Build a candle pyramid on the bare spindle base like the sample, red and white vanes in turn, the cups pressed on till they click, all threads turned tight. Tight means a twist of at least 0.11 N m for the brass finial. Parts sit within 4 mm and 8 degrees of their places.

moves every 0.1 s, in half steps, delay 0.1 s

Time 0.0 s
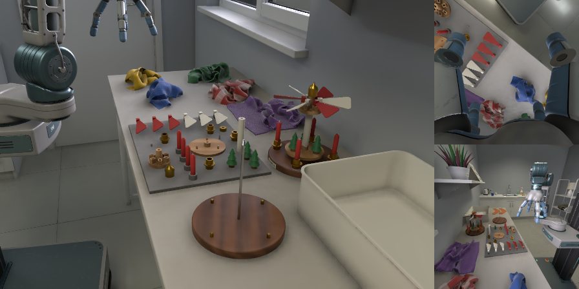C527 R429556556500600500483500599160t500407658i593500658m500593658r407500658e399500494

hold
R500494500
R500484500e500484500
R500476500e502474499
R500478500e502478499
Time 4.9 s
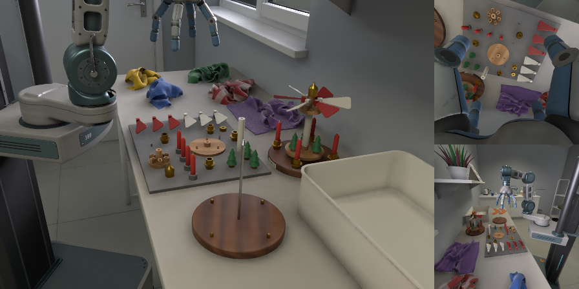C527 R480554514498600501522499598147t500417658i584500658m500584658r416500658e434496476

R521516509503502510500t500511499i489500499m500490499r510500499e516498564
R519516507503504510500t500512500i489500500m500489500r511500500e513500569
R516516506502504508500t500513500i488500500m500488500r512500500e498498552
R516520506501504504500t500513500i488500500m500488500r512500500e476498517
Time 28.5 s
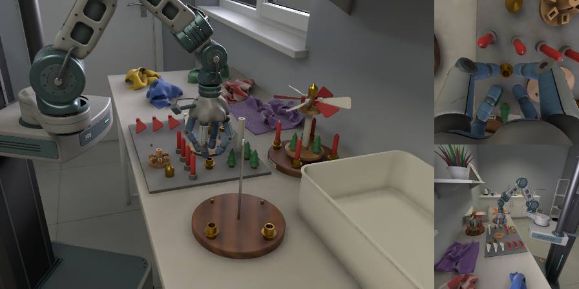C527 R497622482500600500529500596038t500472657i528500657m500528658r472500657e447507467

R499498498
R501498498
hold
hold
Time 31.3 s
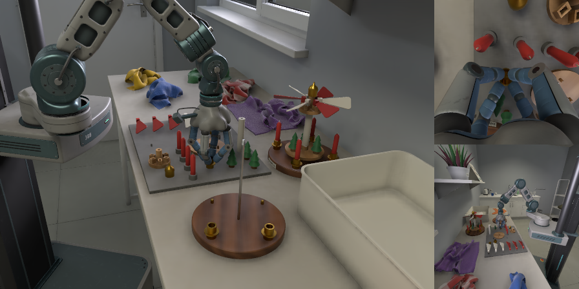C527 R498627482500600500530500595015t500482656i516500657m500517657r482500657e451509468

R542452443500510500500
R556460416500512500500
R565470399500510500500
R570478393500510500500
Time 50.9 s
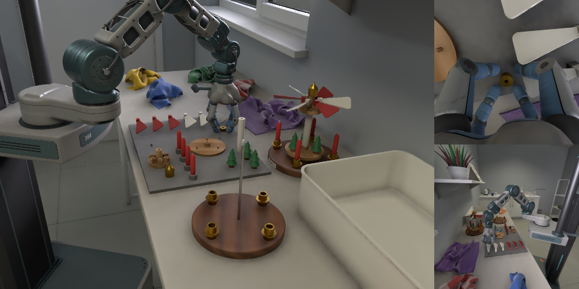C527 R509633547500600500571500570040t500471658i529500657m500529658r470500657e467523509

hold
R500502500
R500504500
hold
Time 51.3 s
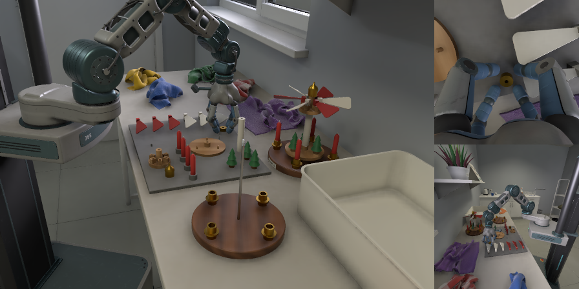C527 R509633547500600500571500570039t500471657i529500657m500529658r470500657e467523509

Rt500499500
hold
hold
Rt500505500i495500500m500495500r504500500
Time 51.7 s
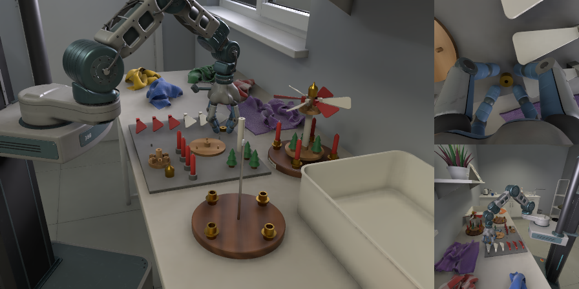C527 R509633547500600500571500570039t500471657i529500657m500529657r470500657e467523509

R500502500
Rm500495500r504500500
Rt500505500i495500500m500495500r504500500
Rt500505500i495500500m500495500r504500500
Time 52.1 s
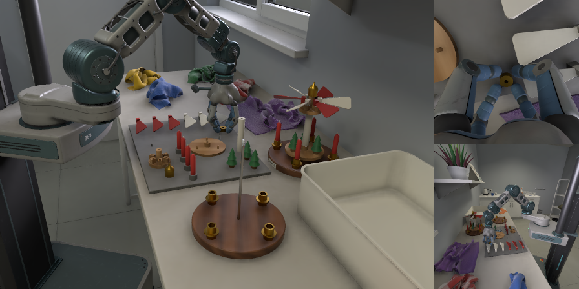C527 R509633547500600500571500570030t500475657i525500657m500525657r474500657e467523509

Rt500505500i495500500m500495500r504500500
Rt500505500i495500500m500495500r504500500
Rt500505500i495500500m500495500r504500500
Rt500499500i495500500m500500499r500500501
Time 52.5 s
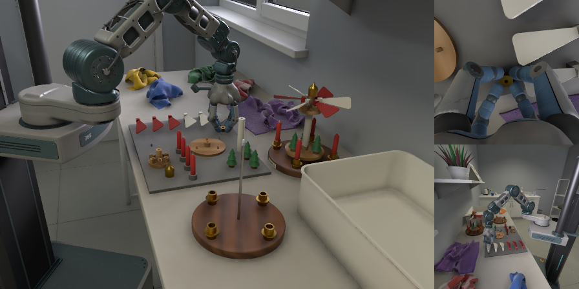C527 R509633547500600500571500570021t500481658i519500658m500521658r478500658e467523509

Rt500502499i498500499m500496498r503500499
Rt500505497i494500496m500491496r508500496
Rt500509496i490500494m500487494r512500494
Rt500509496i488500494m500487494r513500494
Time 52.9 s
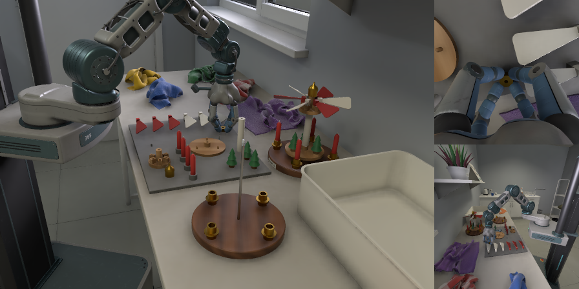C527 R509633547500600500571500570019t500481657i517500657m500519657r479500657e467523509

Ri489500495
hold
hold
hold
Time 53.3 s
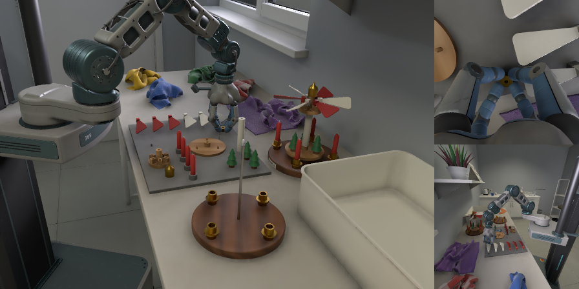C527 R509633547500600500571500570018t500482657i517500657m500519657r479500657e467523509

hold
R498482494
R497460482
R495438458
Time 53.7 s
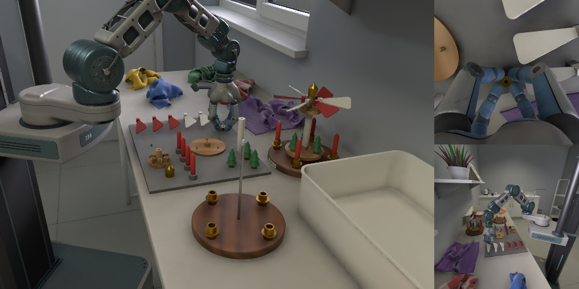C527 R509631546500600500571500570018t500482657i517500657m500519657r479500657e466522509

R494428433
R492424413
R492426403
R493430394
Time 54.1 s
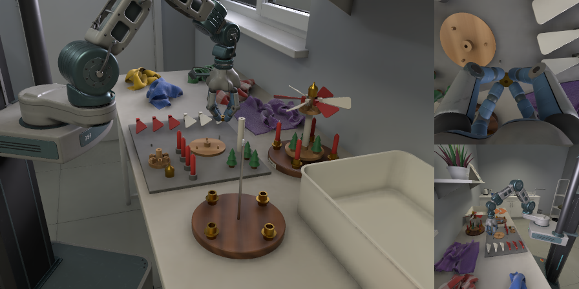C527 R508615531501600501571499570018t500482657i517500657m500519657r479500657e460513497

R498438387
R503444383
R507448384
R509450383
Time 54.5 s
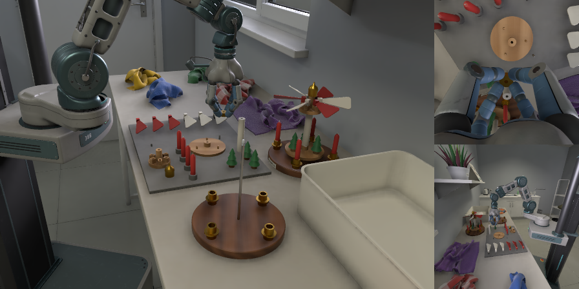C527 R508601503501600501571499570018t500482657i517500657m500519657r479500657e449504476

R511452381
R511452381
R509452383
R509452383500502500500e482500449
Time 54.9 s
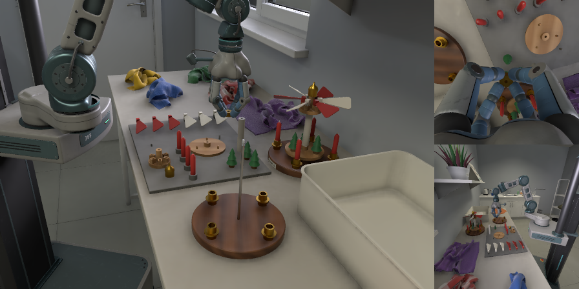C527 R510590477500600501571499570018t500482657i517500657m500519657r479500657e443501464

R509452383e487502452
R509452381e493502458
R509454383e498504461
R509454383e504508462
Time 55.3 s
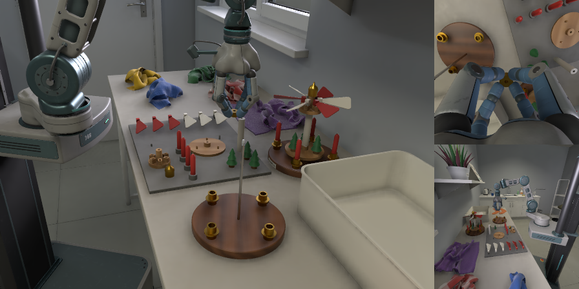C527 R512580452500600501571499570018t500482657i517500657m500519657r479500657e441502454

R507454382e510512460
R508460386498502501500
R506470395
R505494422
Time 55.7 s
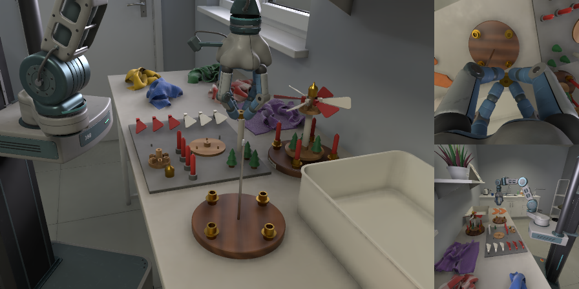C527 R513572430500600501572499569018t500482657i517500657m500519657r479500657e443504448

R503516449
R504516476
hold
hold
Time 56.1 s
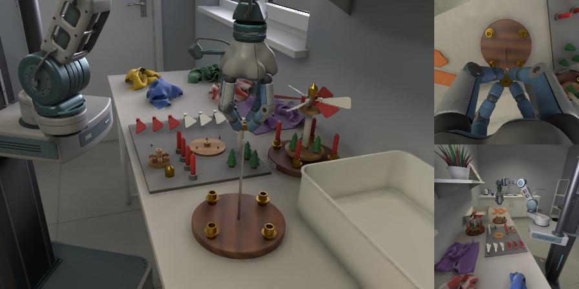C527 R514573420500600501572500569018t500482657i517500657m500519657r479500657e446507443

hold
hold
R498522501
R498540501502500499500
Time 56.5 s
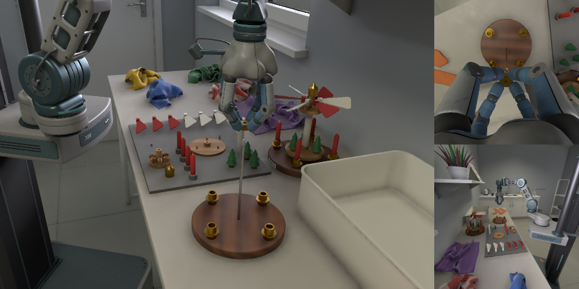C527 R514575420500600500572500569018t500482657i517500657m500519657r479500657e446507443

R500536500
R500522500499500498500
R497514503498500494500
R494508502497500490500
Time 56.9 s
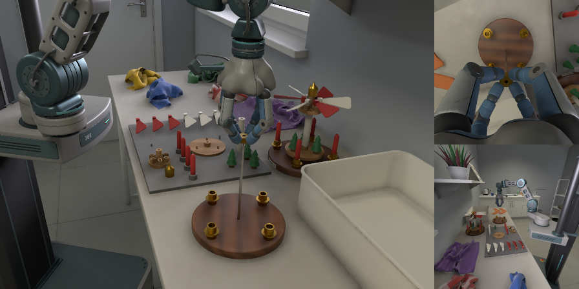C527 R514581420501600501572499569018t500482657i517500657m500519657r479500657e445507442

R494506502497500490500
R494506502498500492500
R496510501i490500495m499487494r513500494
R496510501m499488495
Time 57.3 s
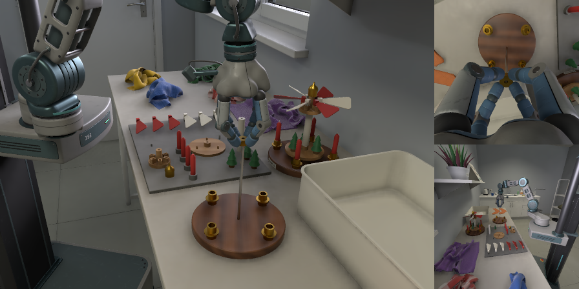C527 R513582420508600499572495569018t500482657i517500657m500519657r479500657e441505443

R498512501501500504500m499488495
R500512500502500508500m499487494
R500508500t500507497m498487494
Rm498487494
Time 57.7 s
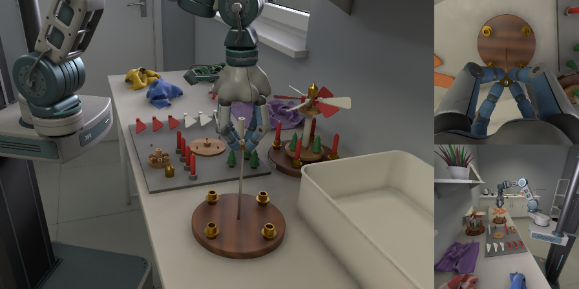C527 R514585420505600500572497569018t500482657i517500657m500519658r479500657e442506442

Rm498487494
Rm498487494
R498502501499500502500m498487494
R501508502490500503500m498487494
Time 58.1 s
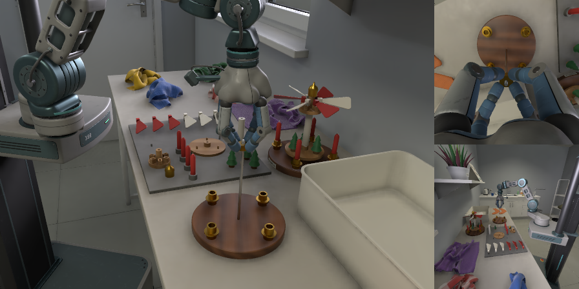C527 R514585420504600499572497569018t500482657i517500657m500519658r479500657e443507442

R501516504483502505500m498487494
R501520504479502506500m498487494
R501524504476500504500m498487494
R502540506472500504500m498487494
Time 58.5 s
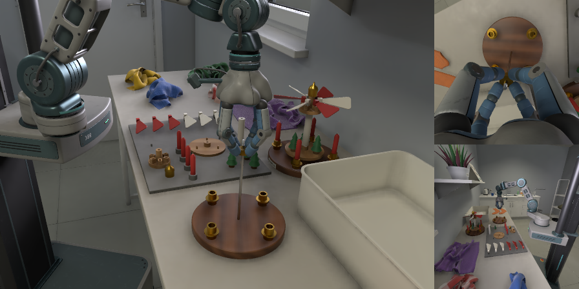C527 R514589421501599486572509569018t500482657i517500657m500519657r479500657e446507448

R500554506466500503500m498487494
R500558506463500502500i491500496m498488495
R500556506465500501500m498488494
R500556506471500502500m498488494r514500493
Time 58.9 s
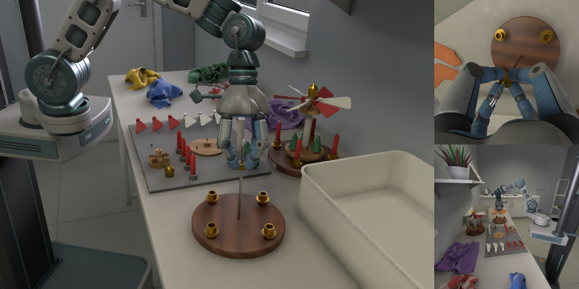C527 R514598421500593465572524565018t500481657i516500656m500519657r479500658e451508455

R501564504480500501500i492500497m498488495
R501584502m498489495e535538507
R501602502496500501500i493500497m498489496
R500598500t499509496m497490496
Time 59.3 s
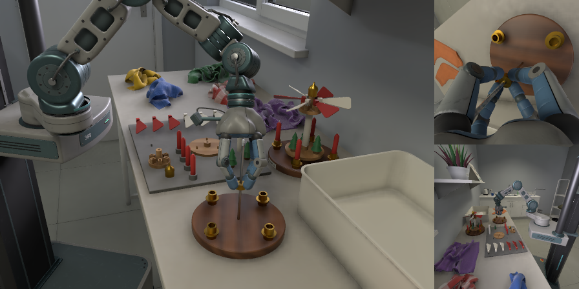C527 R514612421500588453572532561019t500481658i516500656m500518657r478500658e458513459

R500580500m497490496
R498558501m497489496
R500540500m497489496
R500524500i493499497m497489495
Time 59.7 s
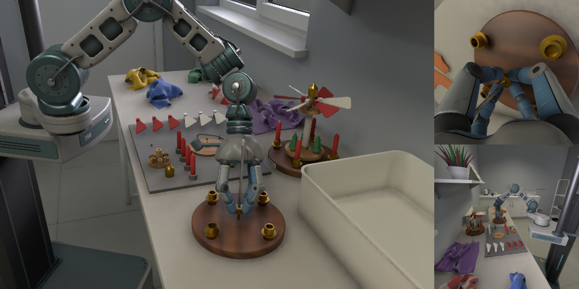C527 R514627421500588453572533561019t500481658i516500656m500519657r478500658e465521460

Rm497489495r515499492
Ri494499497m497490495r515499492
Ri494499498m497490496
Rt500507497i495499498m498492497r511499495
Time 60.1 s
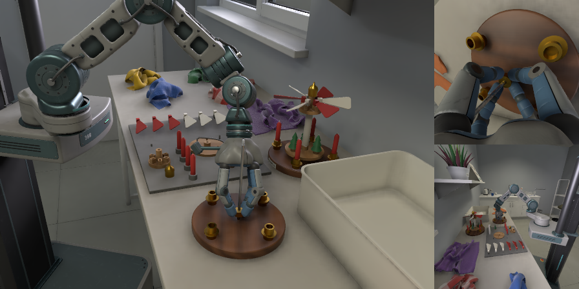C527 R514628421500588453572533561019t500481658i516500656m500519657r478500657e465521460

Rt500502499i498500499m499497499r504500498
R500506500t500499500i501500500m500501500r499500500
R500504500t500497500i503500500m500503500r497500500
Rt500495500i505500500m500505500r495500500
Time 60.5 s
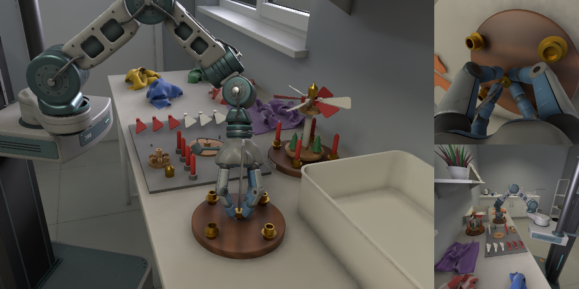C527 R514628422500588453572533561022t500479658i518500656m500520657r477500658e465521460

R500500500t500492500i509500501m500508500r494500500
Rt500495500m500506500r497500500
hold
Rm500503501
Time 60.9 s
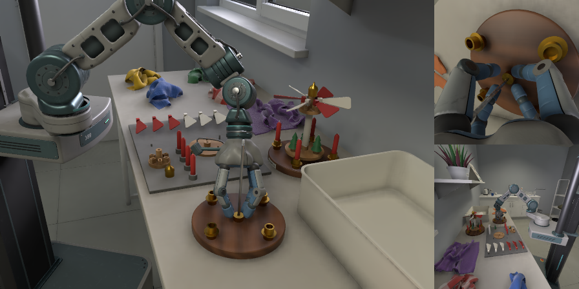C527 R514628421500588453572533561035t500472658i525500657m500526657r472500658e465522460

Ri503500501
Ri504500501m500503501
R502502501
Ri504500501
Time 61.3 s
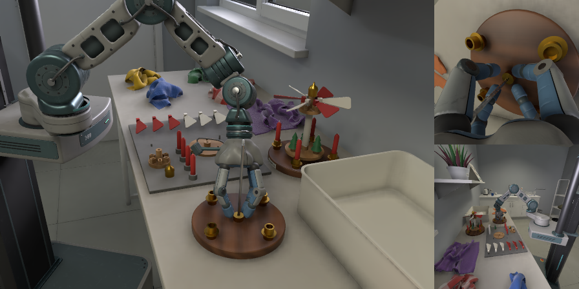C527 R514628421500588453572533561035t500472658i526500657m500526657r472500658e465522460

Ri504500501m500504501
Ri504500501
R501486510
R500460523i505500502m500504502
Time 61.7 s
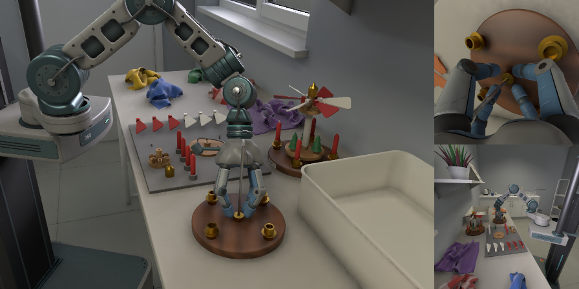C527 R514627422499588453572533561037t500472658i528500657m500528657r472500658e465521460

R500446529i501500501m500500501
R499452527i498500500m500498500
R499464527502502499500
R496470537504508501500i498500499
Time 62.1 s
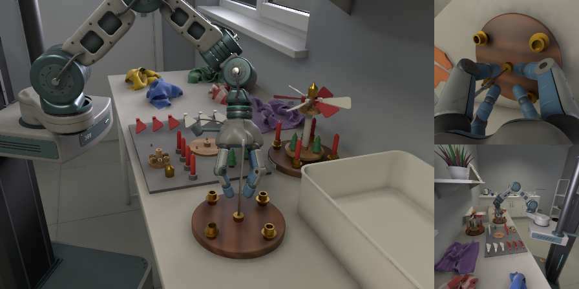C527 R514618428500588453572532561037t500472658i529500658m500529658r472500658e462516463

R489476557508516500500
R482484584514528498500
R477490604518536497500
R471496614520540497500e482492517
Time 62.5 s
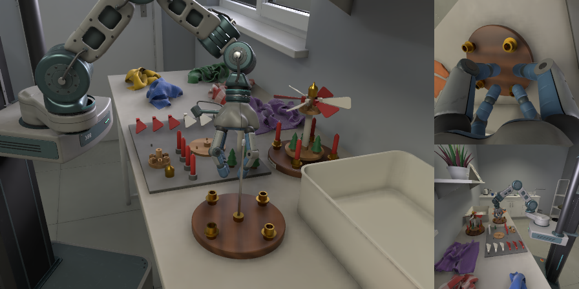C527 R510613446493593463583526549037t500472658i527500657m500528658r472500658e458512468

R470500618522540496500
R469502619521542494500
R471504620521542492500
R469504621520542490500
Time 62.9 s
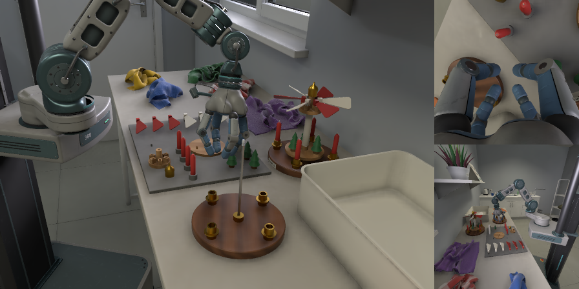C527 R504614472489597479596516524036t500472658i527500657m500528658r472500658e454509472

R470506618520542488500
R473512620520542488500
R477518620519540486500
R480524615517538485500
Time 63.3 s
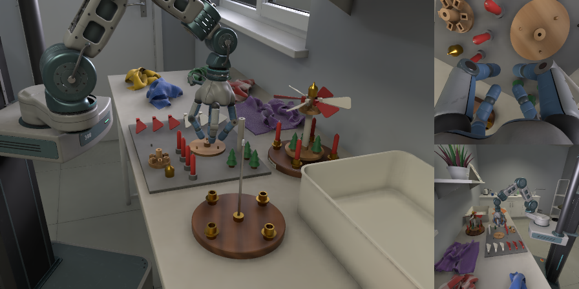C527 R498616498495600494600505496036t500472658i527500657m500528658r472500658e450507477

R485532595513532488500
R491540567509522493500
R498536536
R499518513502504499500
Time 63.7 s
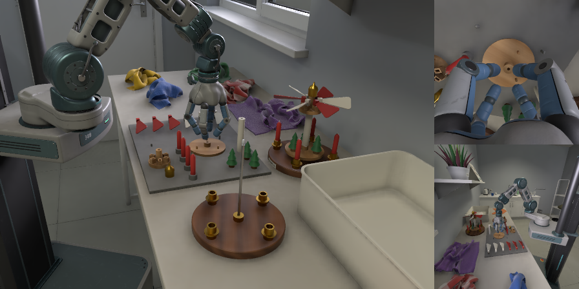C527 R496623513500600499598500479036t500472658i527500657m500528658r472500658e451508483

R501504502
hold
hold
hold
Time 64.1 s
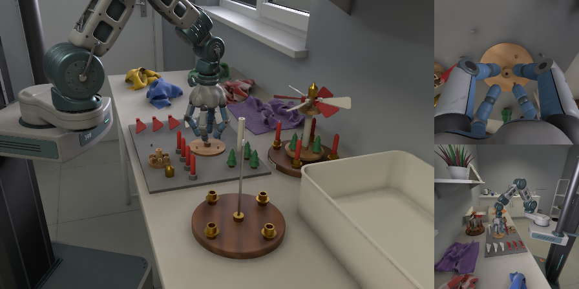C527 R496624513500600500598500478036t500472658i527500657m500528658r472500658e452509484

hold
hold
hold
R499518498
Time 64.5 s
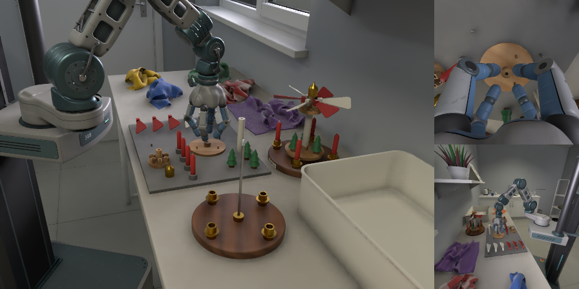C527 R496624513500600500598500478036t500472658i527500657m500528658r472500658e452509484

R501536498
R502538499
R501528502e507518504
R498514501
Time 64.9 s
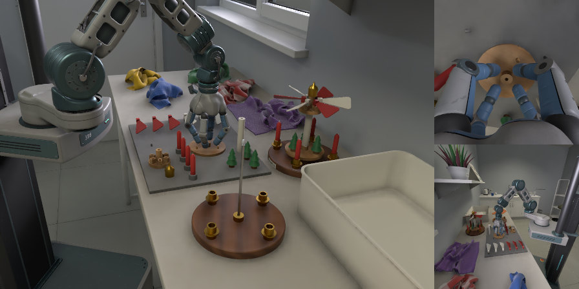C527 R496630513500600500598500478036t500472658i527500657m500528658r472500658e455512486

hold
hold
Rt500506500i495500500m500494500r505500500
hold
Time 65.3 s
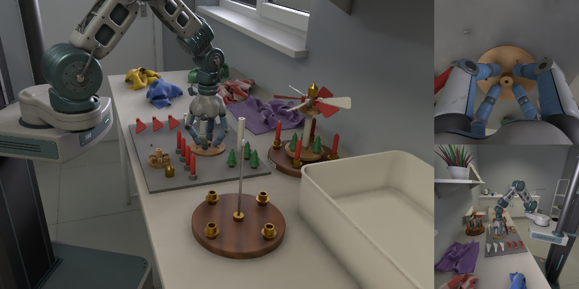C527 R496631513500600500598500478034t500474658i527500657m500527658r473500658e455513486

Rt500506500i495500500m500494500r505500500
Rt500506500i495500500m500494500r505500500
Rt500506500i495500500m500494500r505500500
R500502500t500506500i495500500m500494500r505500500
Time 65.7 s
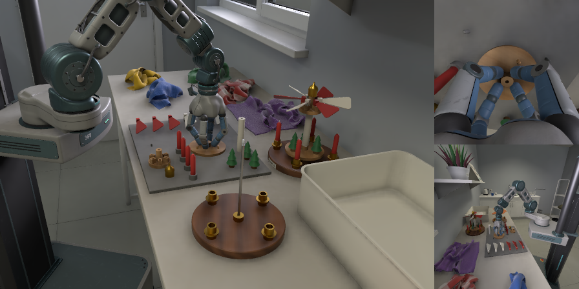C527 R496631513500600500598500478021t500481658i521500657m500521658r479500658e455513486

R500502500t500501499i495500500m500493499r505500500
Rt500503498i499500499m500496498r502500499
R499500498t500506497i495500497m500492496r506500497
R500480492500502500500t500510496i490500495m500489494r510500494
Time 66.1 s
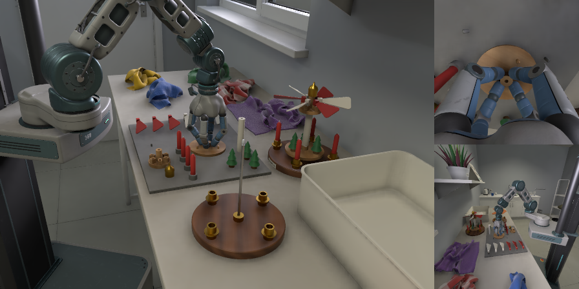C527 R496631513500600500598500478018t500482658i519500658m500519658r481500658e455513486

R505456482500504500500t500511496i487500494m500486493r513500494
R512434459500508500500r512500494
R516424437500514500500
R519422418500516500500t500509495
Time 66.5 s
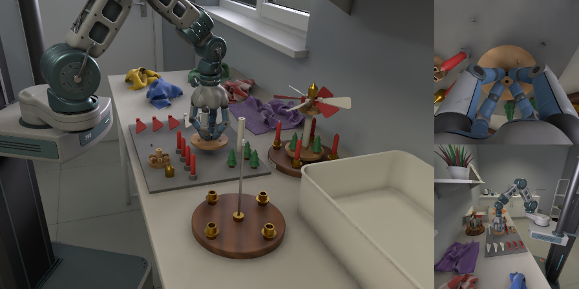C527 R498618505501600500596499472016t500483658i518500657m500518658r482500657e449507478

R519424405501518502500
R522428399501518502500
R521432397498518501500
R521434397498518501500
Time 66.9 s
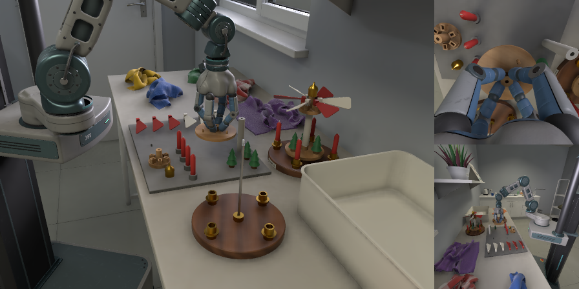C527 R503602483500600500592500460016t500483658i517500657m500518658r482500657e442503465

R521436397500520500500
R521436397500520500500
R519436397498518501500
R519436397498518501500
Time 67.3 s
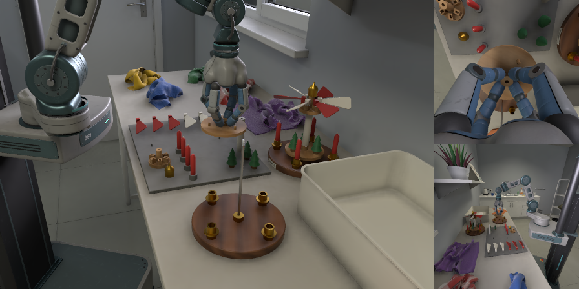C527 R507590464500600501586500448016t500483658i517500657m500518658r482500657e439501458

R519438395498518501500
R520438393500518500500
R521442395500518500500e518516462
R519454395498518501500
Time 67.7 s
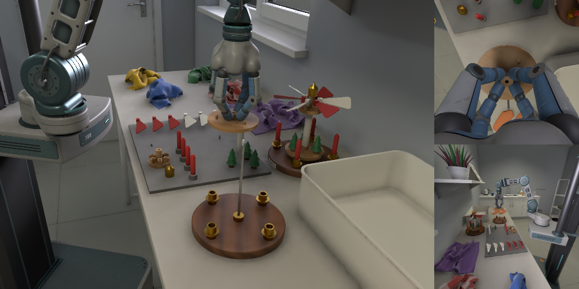C527 R511575438500600501577500436016t500483658i517500657m500518658r482500657e440503449

R516470400498518501500
R513494426500514500500
R508516454499510498500
R504516478
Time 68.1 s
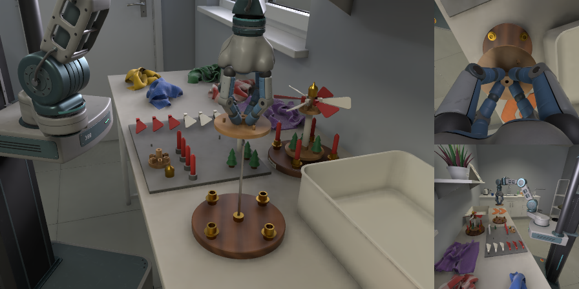C527 R514573421500600501569500428016t500483658i517500657m500518658r482500657e445507443

hold
R501500502498500501500
R501500502
hold
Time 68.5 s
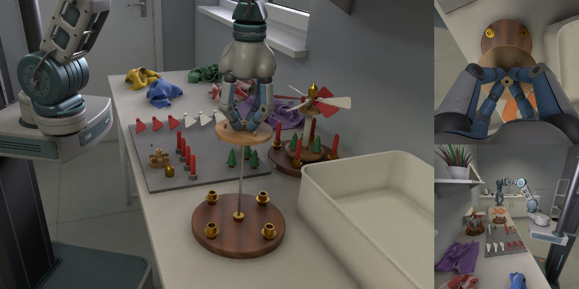C527 R514573420500600500569500428016t500483658i517500657m500518658r482500657e445507443

R500502500
R500510500499500498500
R499520502
R499522502
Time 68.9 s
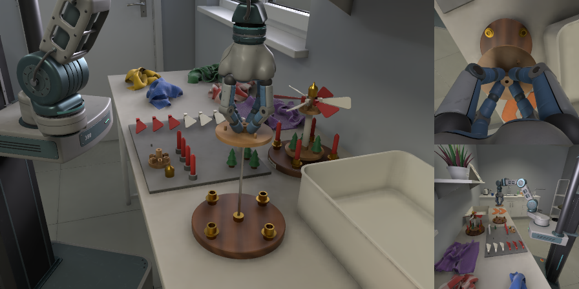C527 R514576420501600500569499428016t500483658i517500657m500518658r482500657e445507443

R500518500499500498500
R498514499498500494500
R492510502497500490500
R492506502495500491500
